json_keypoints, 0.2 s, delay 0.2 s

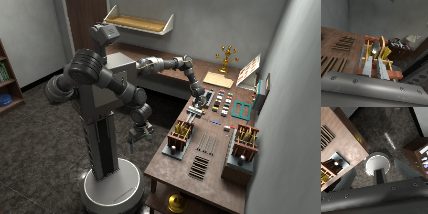R 456 -35 302, 0 0 -100, 0 -100 0, 110. L 360 462 138, 28 -90 -34, -95 -30 3, 15. Base. Camera 1027 -466 1063, -59 56 -58, 66 75 6
{"right": {"points": [455.7, -34.8, 422.4, 455.6, 30.2, 302.4, 455.6, -99.8, 302.4]}, "left": {"points": [327.0, 569.6, 179.3, 343.7, 456.6, 138.7, 376.7, 467.2, 137.8]}, "base": [0.0, 0.0, 0.000]}

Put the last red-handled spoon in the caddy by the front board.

{"right": {"points": [455.3, -34.6, 422.6, 455.3, 30.4, 302.6, 455.3, -99.6, 302.6]}, "left": {"points": [322.8, 580.2, 278.3, 339.5, 467.2, 237.7, 372.6, 477.7, 236.8]}}
